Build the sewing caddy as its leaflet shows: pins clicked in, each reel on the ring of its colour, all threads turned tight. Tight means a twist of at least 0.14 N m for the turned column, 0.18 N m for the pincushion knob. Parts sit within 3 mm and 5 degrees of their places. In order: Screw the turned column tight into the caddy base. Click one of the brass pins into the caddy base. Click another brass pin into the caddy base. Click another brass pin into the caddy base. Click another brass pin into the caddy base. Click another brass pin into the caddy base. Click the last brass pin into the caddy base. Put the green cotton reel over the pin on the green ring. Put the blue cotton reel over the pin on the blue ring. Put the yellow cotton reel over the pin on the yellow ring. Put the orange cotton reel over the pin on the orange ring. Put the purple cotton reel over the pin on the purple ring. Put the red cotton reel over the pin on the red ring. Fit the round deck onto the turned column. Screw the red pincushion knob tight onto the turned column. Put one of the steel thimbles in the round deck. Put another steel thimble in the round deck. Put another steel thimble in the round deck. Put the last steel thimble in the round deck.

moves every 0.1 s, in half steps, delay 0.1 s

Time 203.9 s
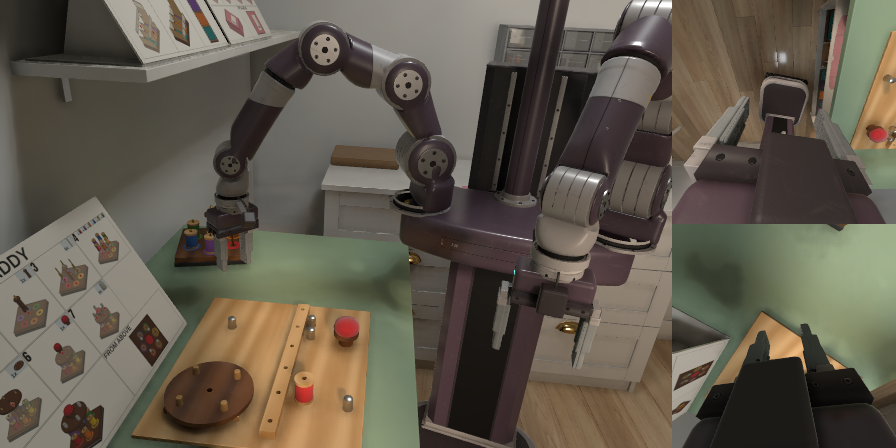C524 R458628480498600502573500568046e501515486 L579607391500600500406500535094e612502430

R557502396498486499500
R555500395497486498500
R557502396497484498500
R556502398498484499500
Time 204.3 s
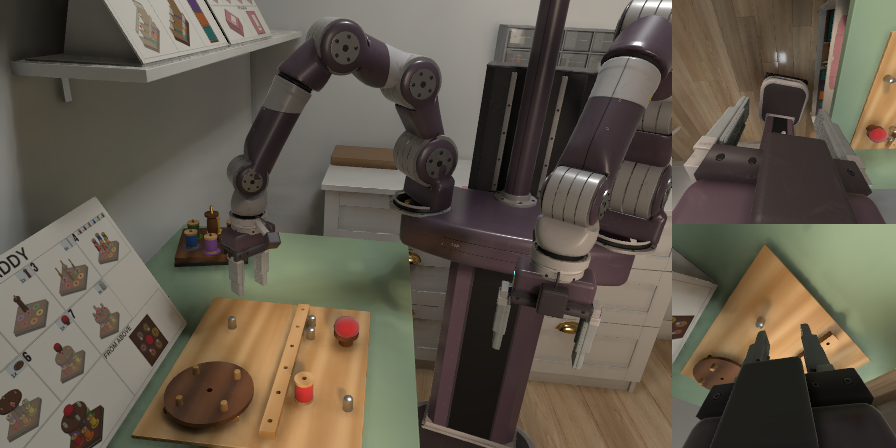C524 R470629459499600501565500576046e507514474 L579607391500600500406500535094e612502430

R556502398498486499500
R557502396497486498500
R555502395497486498500
R555502395498486499500
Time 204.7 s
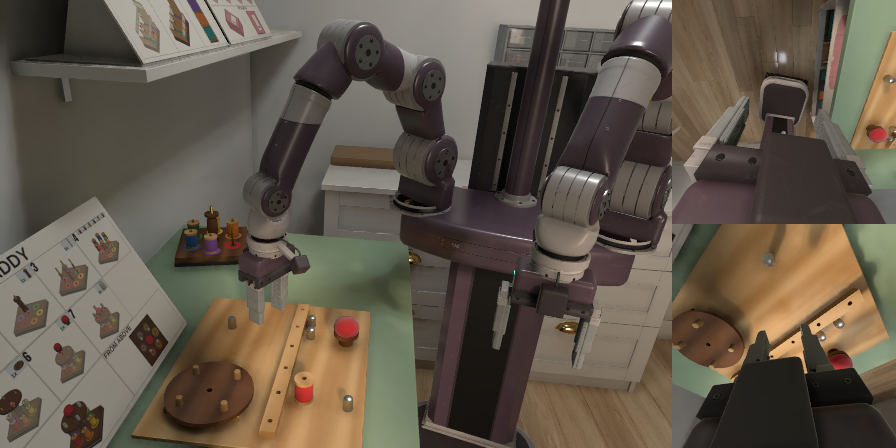C524 R481630437499600501557500582046e513515462 L579607391500600500406500535094e612502430

R556502398498486499500
R556502398497486498500
R552504408497490498500
R544506421498492499500
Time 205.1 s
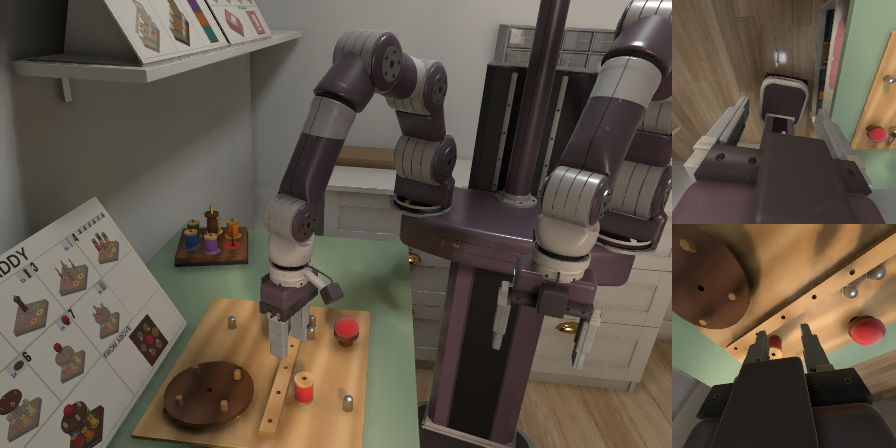C524 R491631419499600501550499587046e518517453 L579607391500600500406500535094e612502430

R531506446498494499500
R517506468
R507506488
R502506497
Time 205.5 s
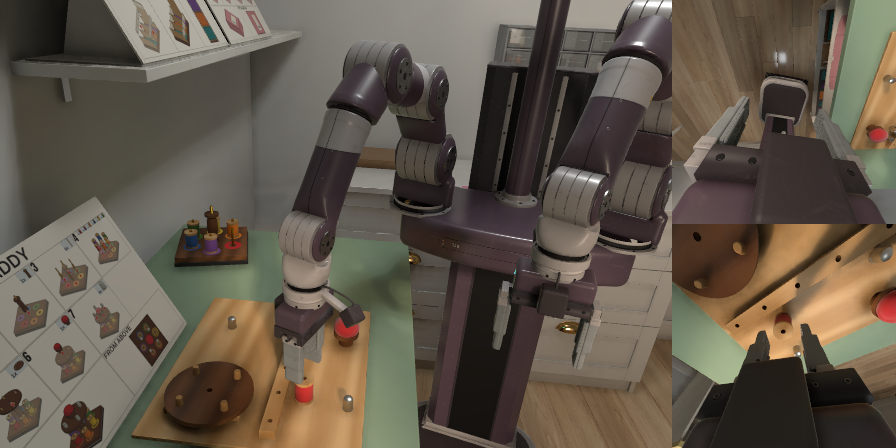C524 R497632409500600501547499588046e521521446 L579607391500600500406500535094e613502430

hold
R502502501
R502500501
R502498501
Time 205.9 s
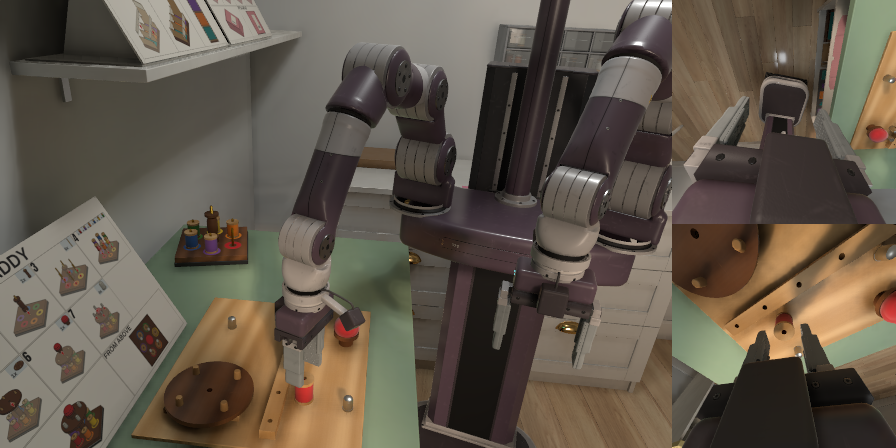C524 R497633409500600501547500588046e521521445 L579607391500600500406500535094e613502430

hold
R502502501500498500500
R503510499
R503522499
R504534500
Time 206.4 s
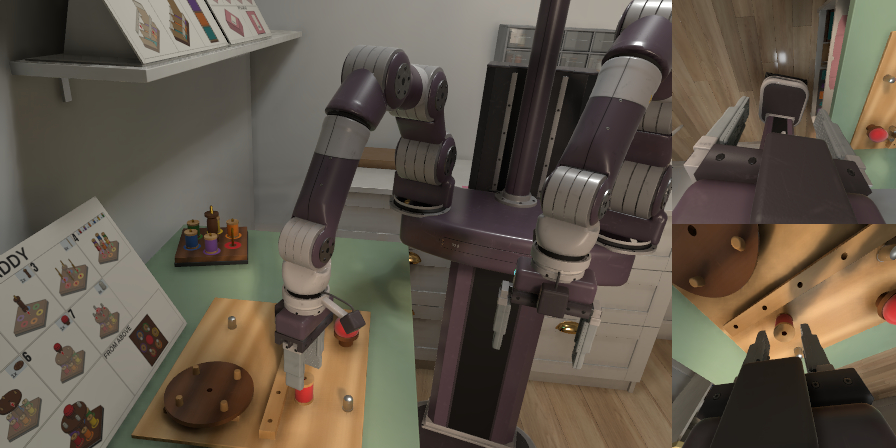C524 R497636409500600501546499589046e520523444 L579607391500600500406500535094e613502430

R503536502
R503526499
R502514501
R502506501
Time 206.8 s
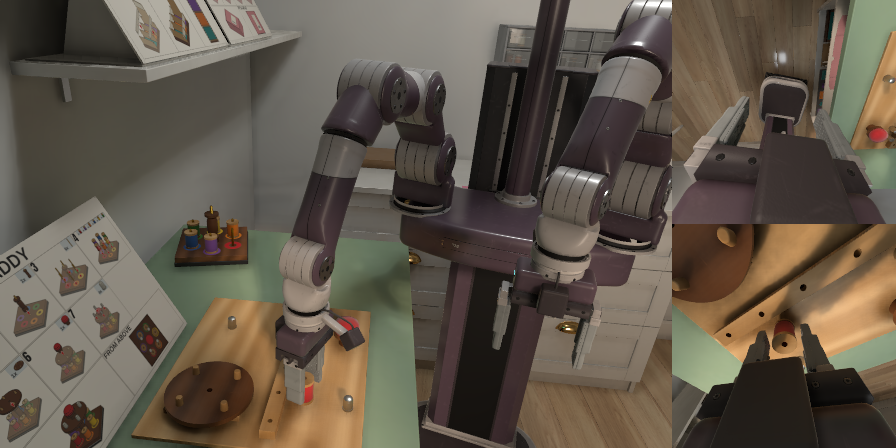C524 R497642409500600501546499589046e519527442 L579607391500600500406500535094e613502430

hold
hold
R502496501500500500460
R502496501500500500460
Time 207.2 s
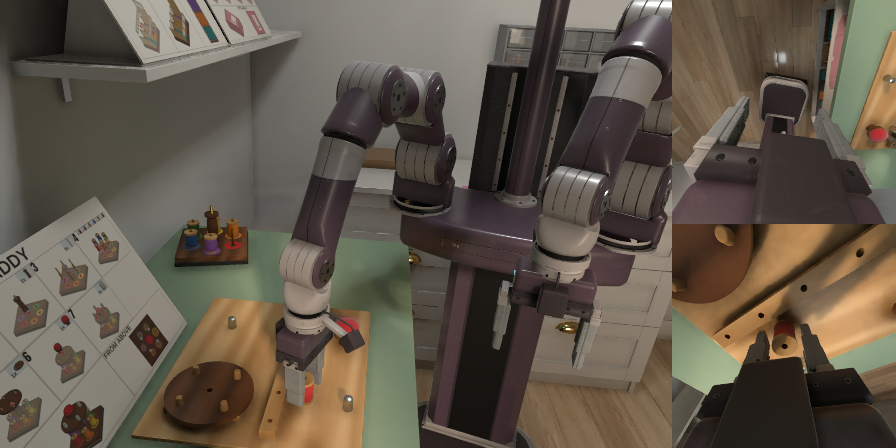C524 R497642409500600501546499589035e519528442 L579607391500600500406500535094e613502430

R502498501499500502465
hold
R502498501500500500500
hold
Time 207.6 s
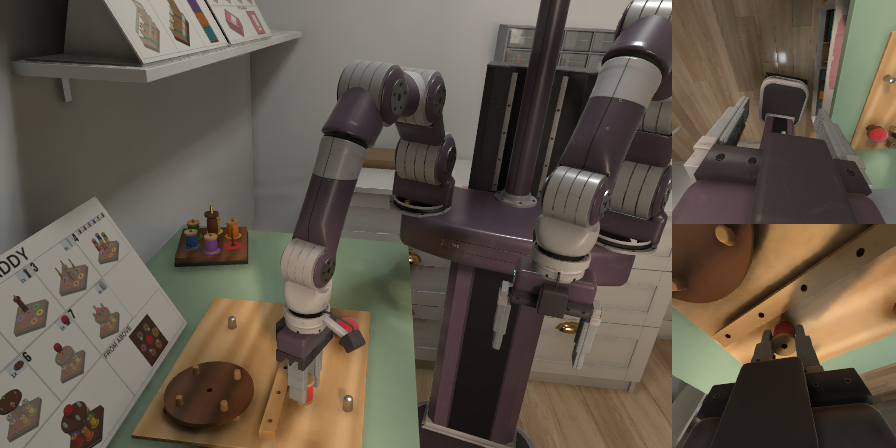C524 R497642409500600500546500589031e519528442 L579607391500600500406500535094e613502430

hold
R502492504
R502484508
R501474524
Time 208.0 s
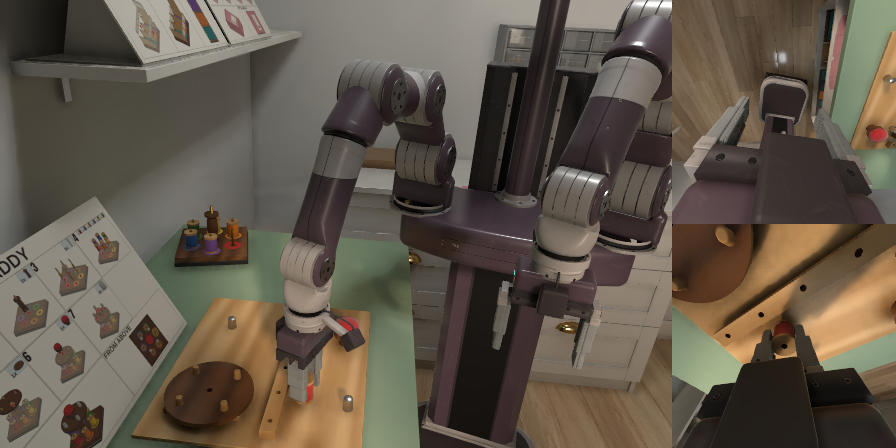C524 R497641409500600500546500589031e519526443 L579607391500600500406500535094e613502430

R500464545
R494458571500498500500
R484458591
R474466604503496499500
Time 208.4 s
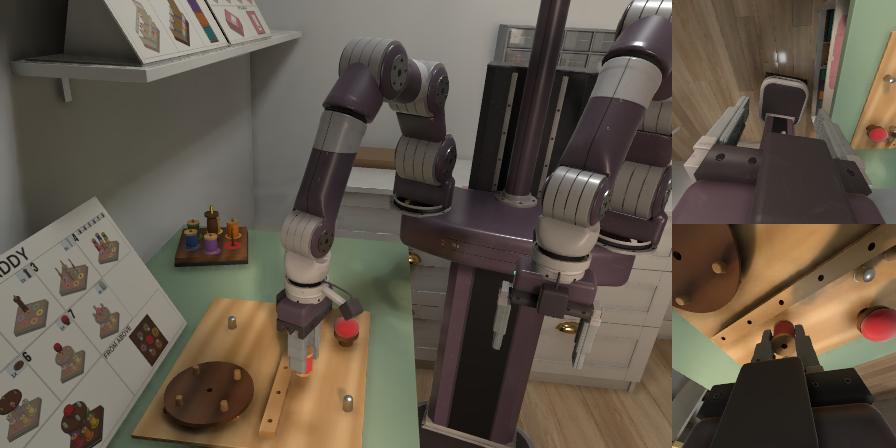C524 R496634420499600499545501589031e520520449 L579607391500600500406500535094e613502430

R464474607503496499500
R457480608
R454484608503498499500
R454486608502496501500
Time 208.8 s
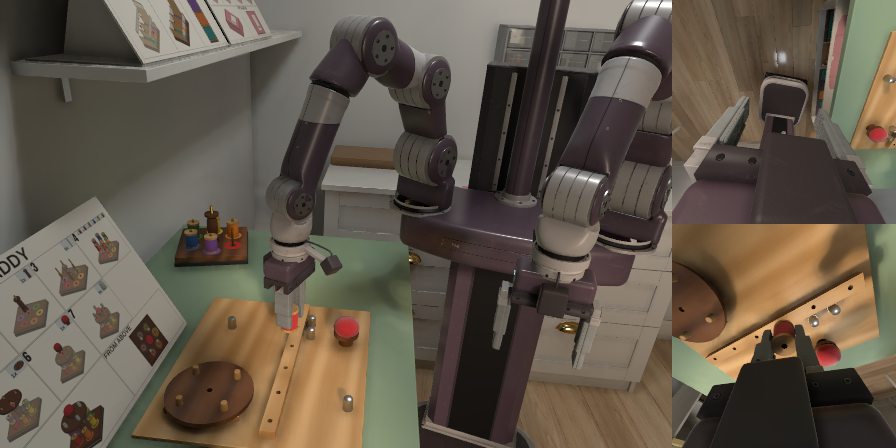C524 R487629444501600499543500590031e515511467 L579607391500600500406500535094e612502430

R454486608503496502500
R454486608
R454486608502498501500
R453486607502496501500
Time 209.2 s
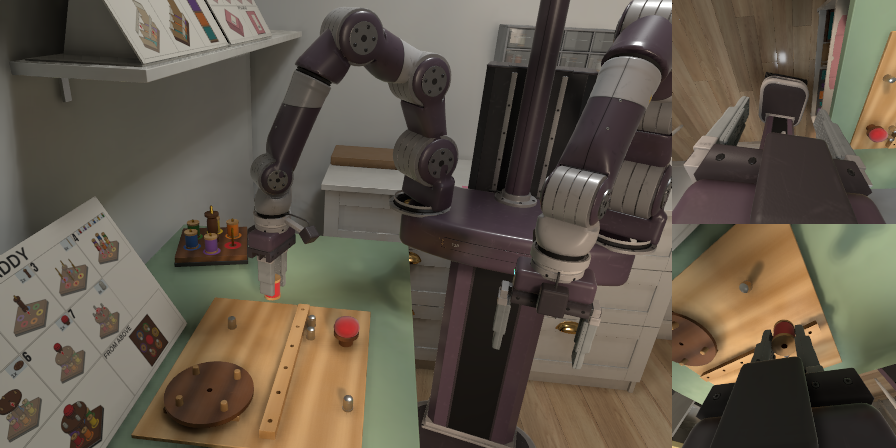C524 R477626466500600499541501591031e511509480 L579607391500600500406500535094e612502430

R453486607
R454486608504496500500
R454486608
R454486608502496501500
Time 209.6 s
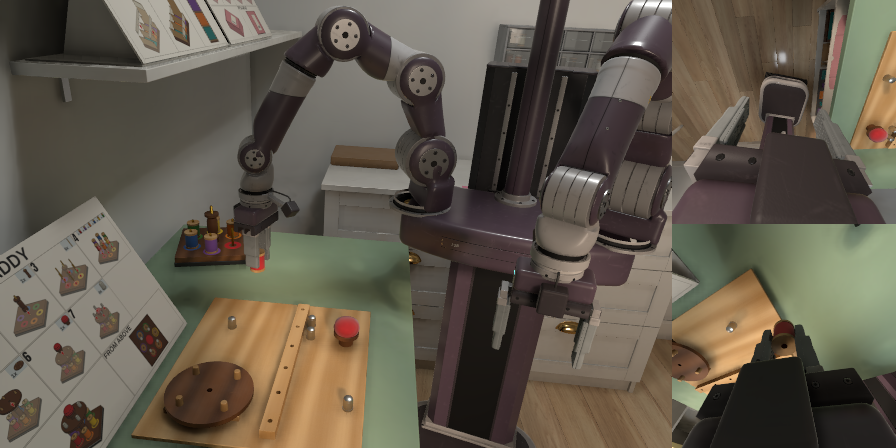C524 R468624485501600499539500592031e507509489 L579607391500600500406500535094e612502430

R454488608
R456490609503498502500
R456492609504496500500
R454494608
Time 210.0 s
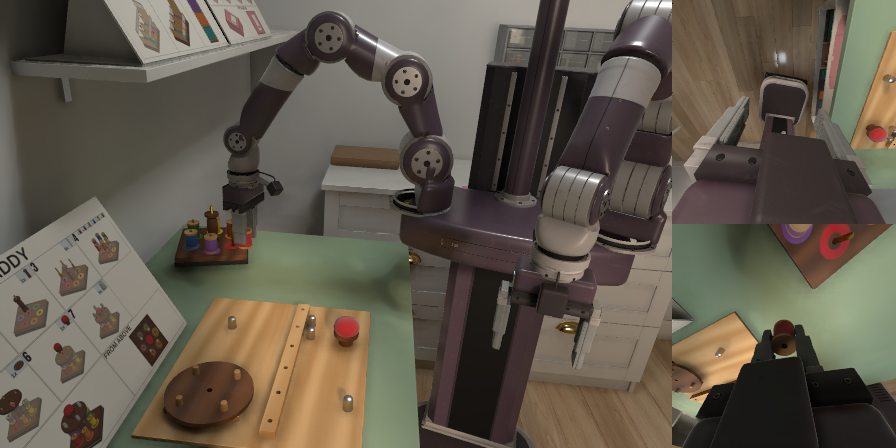C524 R456622510501600499536500593031e502512503 L579607391500600500406500535094e613502430

R455496606502498501500
R462498596502498501500
R469498584502498501500
R477498561
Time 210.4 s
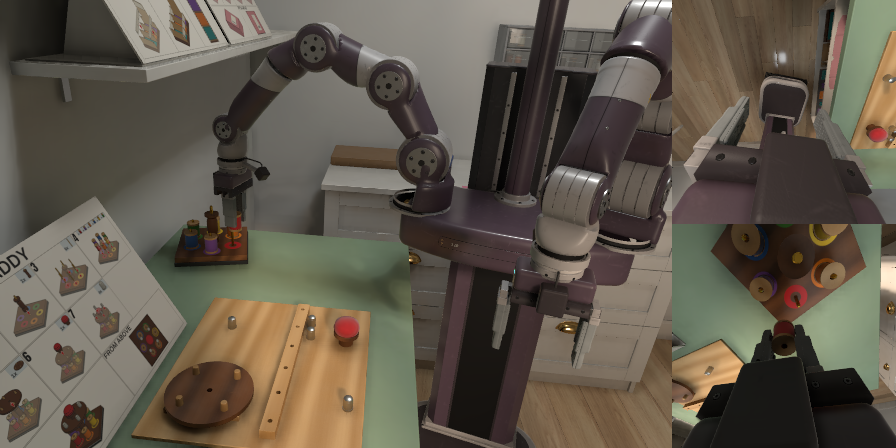C524 R448622528501600499535500594031e498517511 L579607391500600500406500535094e613502430

R486500538
R494502517
R499502506
R502500501
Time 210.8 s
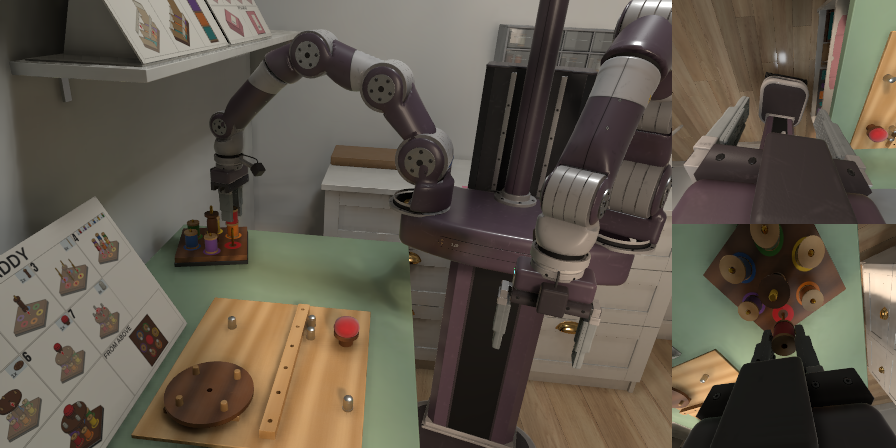C524 R445623535501600500535500594031e495521516 L579607391500600500406500535094e613502430

hold
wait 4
R501498498
hold
hold
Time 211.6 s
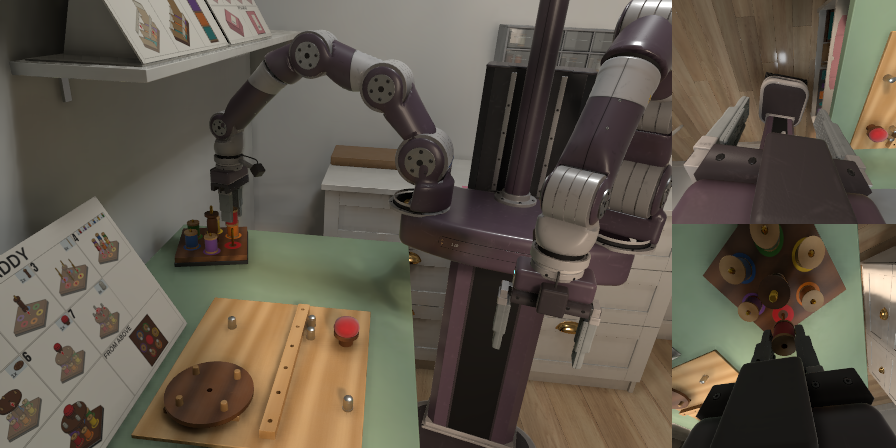C524 R445623535500600500535500594031e495521516 L579607391500600500406500535094e613502430

hold
R503504499
R501512498501498503500
R500516500
R500516500
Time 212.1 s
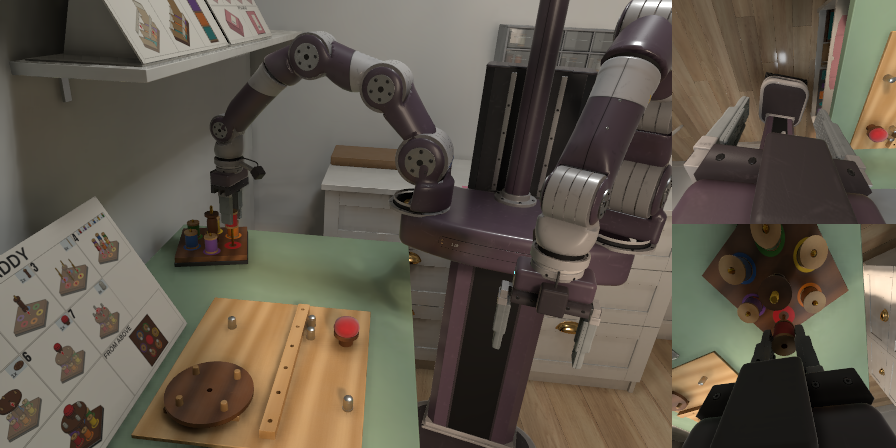C524 R445625534500600500534500594031e495522516 L579607391500600500406500535094e613502430

R502522501
R502530501
R500538500
R501542498
